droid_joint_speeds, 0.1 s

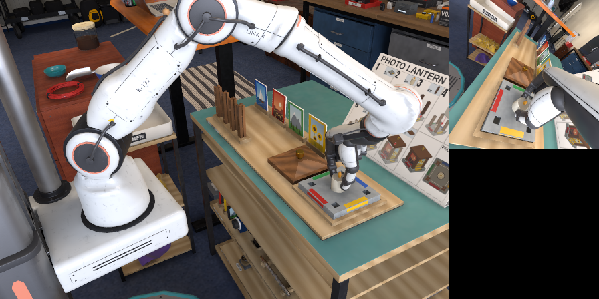R joints 32 39 88 15 82 -148, 589 -187 72, -1 0 -100, 29 96 0, 19, tips 21 38 176, 21 94 178, 9 64 89, -15 61 79, -31 60 72. Torso joints 529. Base. Camera -48 -730 688, 41 74 -54, 85 -53 -7

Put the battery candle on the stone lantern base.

[0.00, -0.11, -0.01, -0.07, 0.11, 0.04, 0.85, -0.001, -0.011, 0.001, 0.000, 0.014, -0.001, 0.000, 0.000, 0.000, 0.000, 0.000, 0.000, 0.000, 0.000, 0.000, 0.001, 0.000, 0.000, 0.00]
